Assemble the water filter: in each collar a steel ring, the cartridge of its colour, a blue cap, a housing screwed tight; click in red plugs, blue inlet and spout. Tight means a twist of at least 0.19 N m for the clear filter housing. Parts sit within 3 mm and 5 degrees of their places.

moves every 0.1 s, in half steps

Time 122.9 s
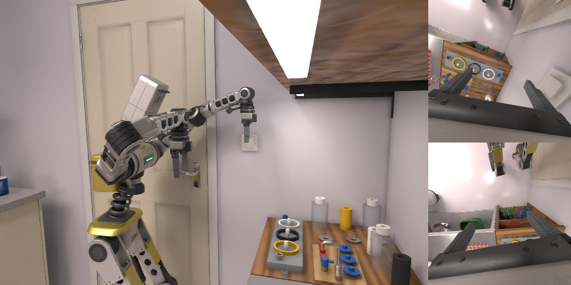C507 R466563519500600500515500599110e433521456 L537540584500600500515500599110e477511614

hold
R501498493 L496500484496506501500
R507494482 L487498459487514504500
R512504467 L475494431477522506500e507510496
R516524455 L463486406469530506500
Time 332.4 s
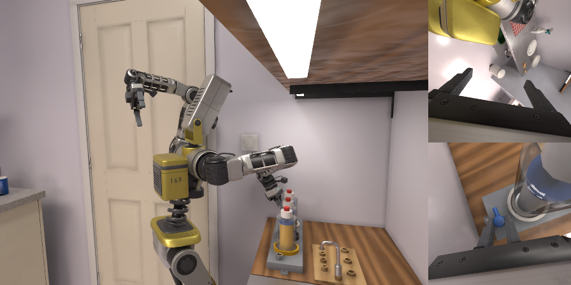C507 R584629586545586477454500411022e570551535 L425508539529576442530435430110e472484603

hold
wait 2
R499528499
R500530500
R500532500
hold
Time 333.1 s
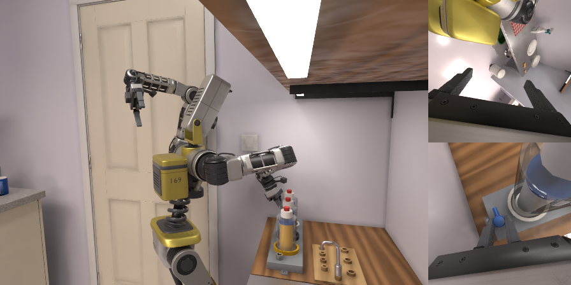C507 R584629587546585476454500411022e570552536 L425508539529576442530435430110e472484603

hold
R499536499
R499538499
R500538500
hold
hold
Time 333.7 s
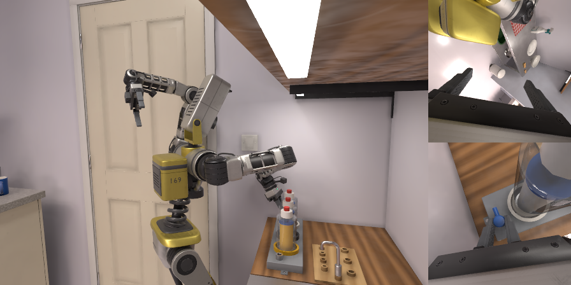C507 R584630586547585476454500411022e570552536 L425508539529576442530435430110e472484603

R500524500
R500512500
R499504501
R499498501
R499496501
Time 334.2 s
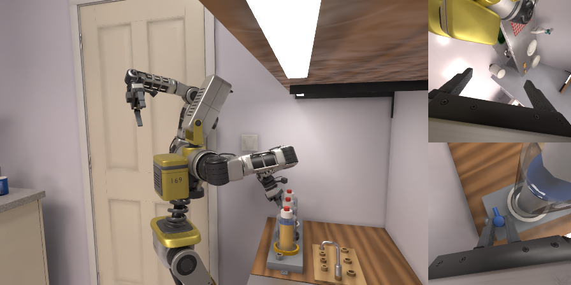C507 R584630586545586477454500411022e570551535 L426508539529576442531435430110e472485603

hold
hold
R500500500500500500500
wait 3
R500500500500500500513
hold
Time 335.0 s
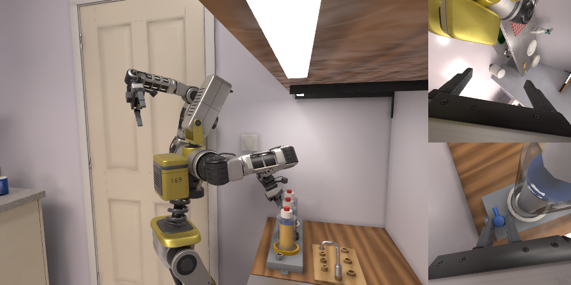C507 R584630586545586477454500411024e570551534 L426508539529576442530435430110e472484603

hold
hold
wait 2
R499476499501500501500
R499448499
R499422499501498504500
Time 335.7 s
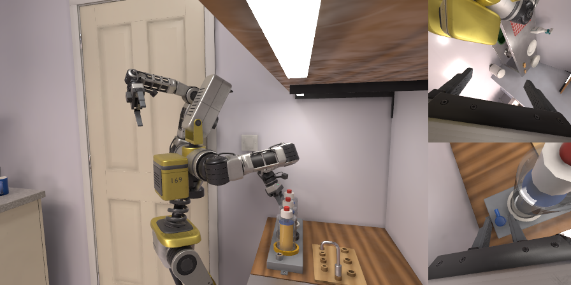C507 R584622586544587478454500411035e570548533 L426508539529576442530435430110e472484603

R499408496503498508495
R500400489503498508500
R501398482506498508500
R501400473506496511500
R504404462506496511500
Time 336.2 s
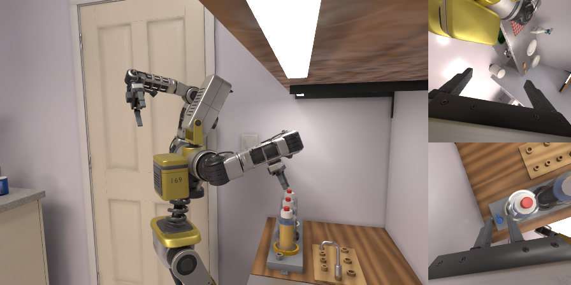C507 R584595581537591483457500410030e571535522 L426508539529576442530435430110e472484603

R505414449506496511500
R506424436504498513500
R507444421504498513500
R509464408506496514500
R510484401506496514500e486506391
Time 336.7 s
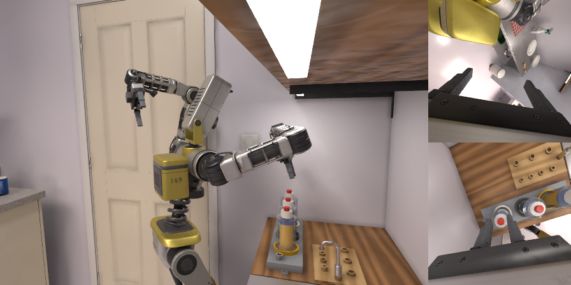C507 R587580561526596489460500408030e570530498 L426508539529576442530435430110e472484603

R510500398506496514500
R507512398506496514500
R509520397504496516500
R510524398506496517500
R510526398507496515500
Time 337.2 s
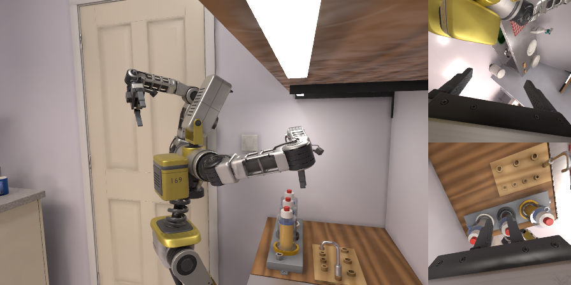C507 R590584534513599496464500407030e564538470 L426508539529576442530435430110e472485603

R509526399506496514500
R509524399503496514500
R509524399503496514500
R509524397504496513500
R509526397504496513500
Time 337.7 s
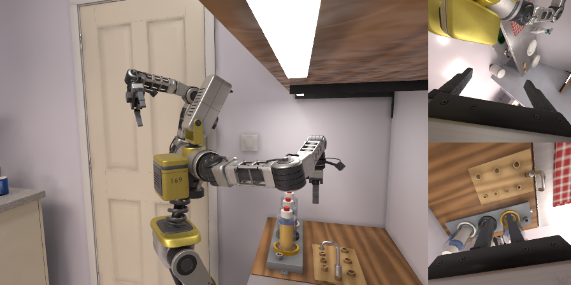C507 R593590507500600500467500405030e552548451 L426508539529576442530435430110e472485603

R510524398504498513500
R511526399504498513500
R510528401503496511500
R509532402502496510500
R509534408502498507500
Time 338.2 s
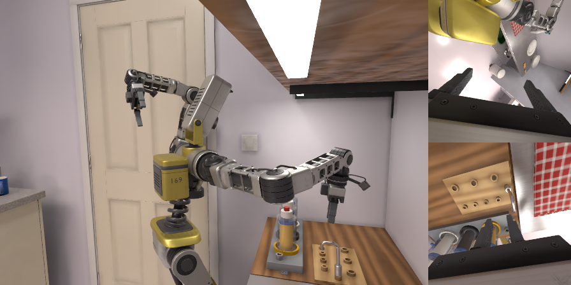C507 R596597483490599504470500405030e541555443 L426508539529576442530435430110e472485603

R508536429501498504500
R505534455500498503500
R503522477
hold
hold
hold
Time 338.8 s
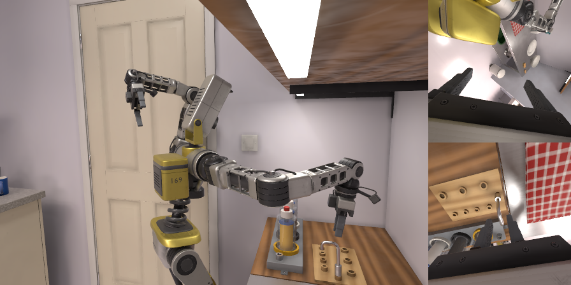C507 R597604471487599504471500404030e538556441 L426508539529576442530435430110e472485603

hold
hold
R501498501
hold
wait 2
R501524501
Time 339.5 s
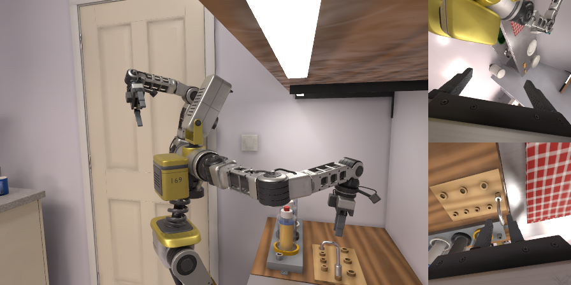C507 R597604472487599504471500404030e538556441 L426508539529576442530435430110e472485603

R504548501
R503562500
R500564500501502501500
R500558500
R500546500500500500500
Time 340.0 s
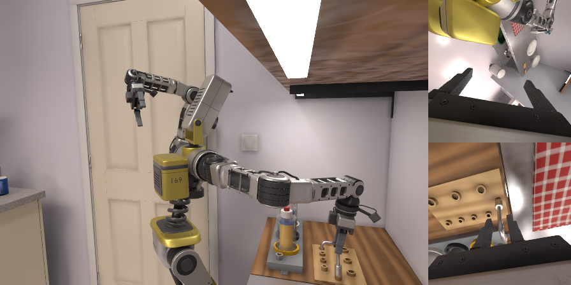C507 R598620472486599504470500405030e539557441 L426508539529576442530435430110e472485603

R500526500
hold
hold
R500500500500500500470
hold
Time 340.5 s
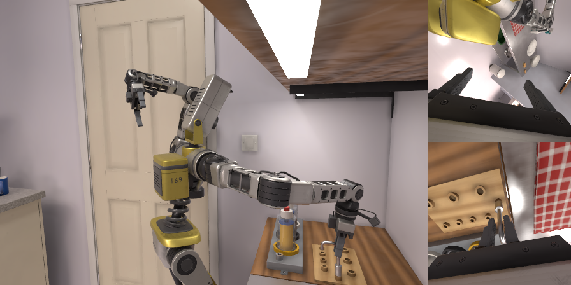C507 R598622472486599504470500405009e539557441 L426508539529576442530435430110e472485603

hold
hold
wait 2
R499480501
R497460503
R485454510
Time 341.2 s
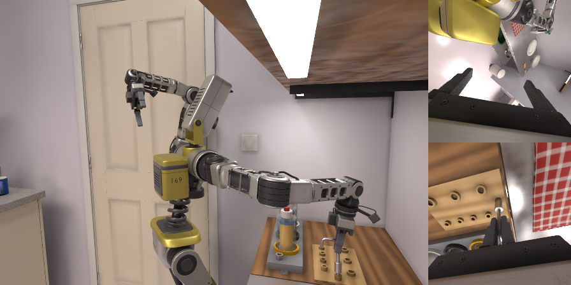C507 R598618472487599504470500404009e539557441 L426508539529576442530435430110e472485603

R466460520
R444464532
R427470541501500501500
R419476546501500504500
R416480549
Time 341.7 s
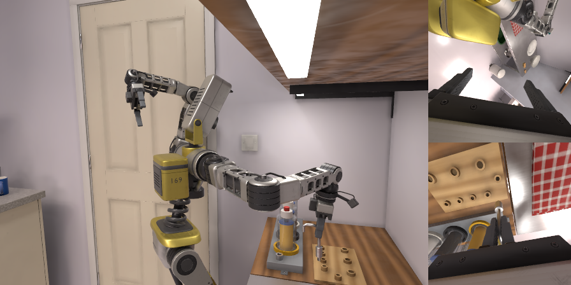C507 R582609480486599504470500404009e530558437 L426508539528576442530435430110e472485603

R414482551501500504500
R416486549
R419492546501500504500
R426498542e479512496
R442508533
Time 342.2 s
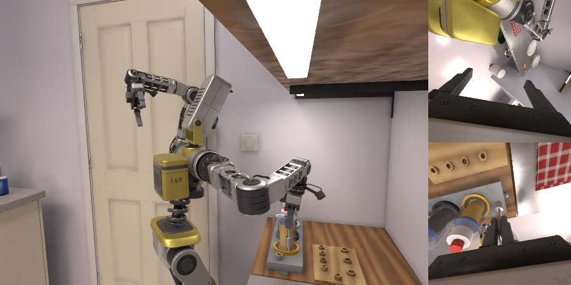C507 R560606492484599505470500404009e523560434 L426508539529576442530435430110e472484603

R464516523
R480514512
R493506504501500501500
hold
hold
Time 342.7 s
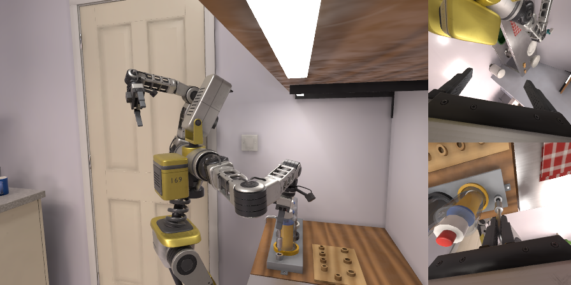C507 R555608495483598505470500404009e521561434 L426508539529576442530435430110e472484603

R500512500
R500526500
R499530499
R500526500
R500522500
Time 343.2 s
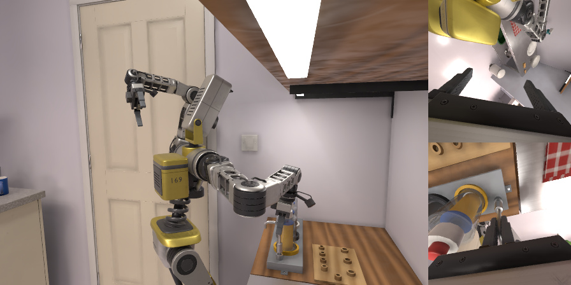C507 R555613495483598506470500404009e521560434 L426508539529576442530435430110e472484603

R500520500
R500518500
R500522500
R500524500
hold
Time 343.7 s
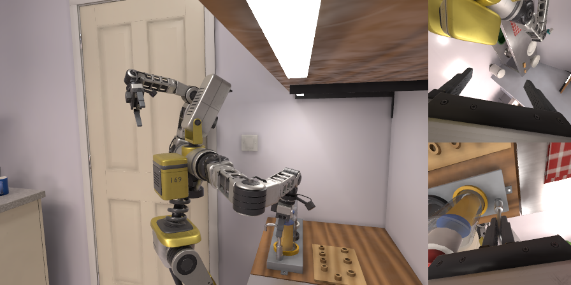C507 R555616495483598505471500404009e521560434 L425508540529576442530435430110e472484603

hold
R500514500
R499506499
R499500501
R499496501
R499494501
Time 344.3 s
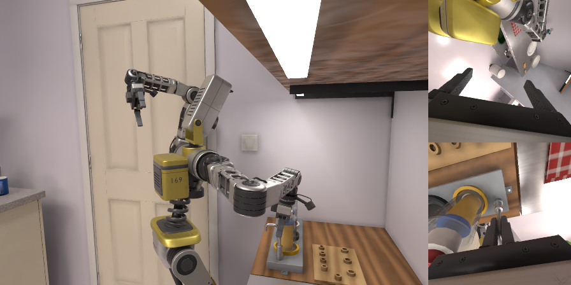C507 R555616495483598505471500404009e521560434 L426508539528576442531436430110e472484603

hold
hold
R500500500
hold
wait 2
R499500501500500500515
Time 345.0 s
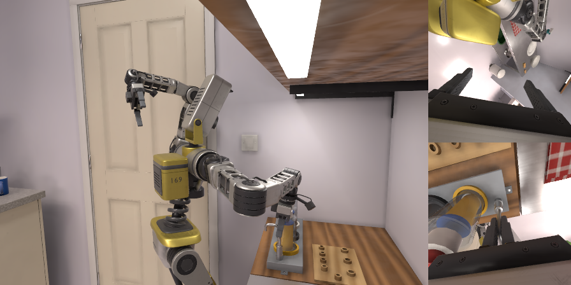C507 R555616495483598505471500404009e521560434 L426508539529576442530435430110e472484603

hold
hold
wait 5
R499500499
hold
hold
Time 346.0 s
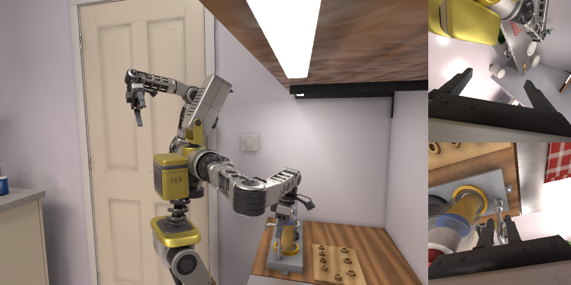C507 R554616495483598505471500404024e521560434 L426508539529576442530435430110e472484603

hold
R500476500
R499448501
R497424511499500499500
R493414524497500497500
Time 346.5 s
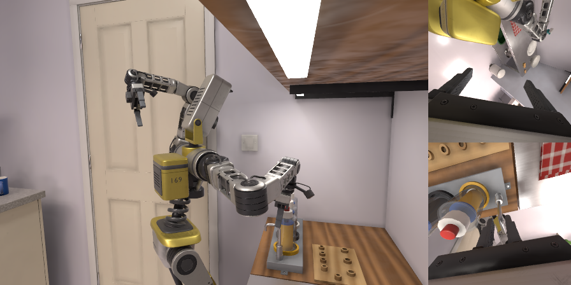C507 R554603497484599505470500404024e522560434 L426508539529576442530435430110e472484603

R486414543499500496500
R480422561499500496540
R474438578499500496540
R470450588499500496540
R469458592499500496530
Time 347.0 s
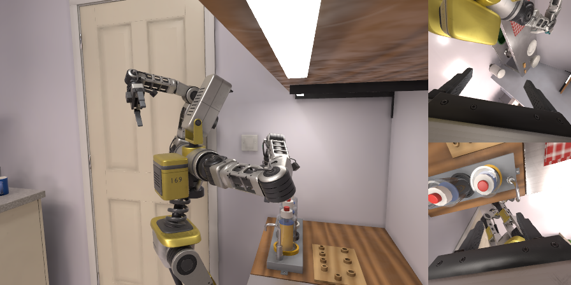C507 R547586515489599503470500405084e541553443 L426508539529576442530435430110e472484603

R469464590499500496500e590442574
R473472577500500497500e567444568
R480480558
R489490531
R496496510
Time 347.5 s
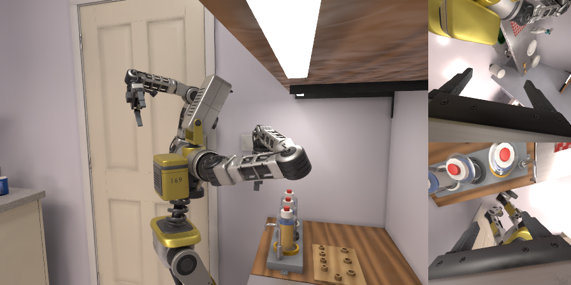C507 R542580530491600502470499405090e557541459 L426508540529576442530435430110e472485603

hold
R500500500
hold
hold
hold
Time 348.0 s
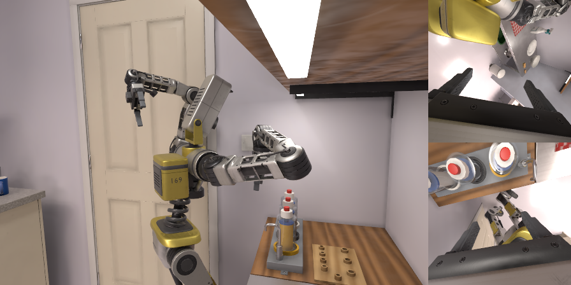C507 R542580530491600503470500405090e557541458 L426508539529576442530435430110e472485603

hold
hold
hold
hold
hold
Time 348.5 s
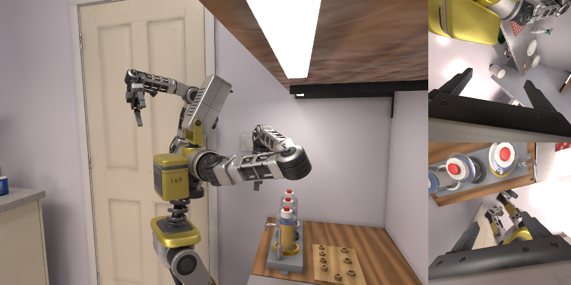C507 R542580530491600503470500405090e557541458 L426508539529576442530435430110e472485603

done
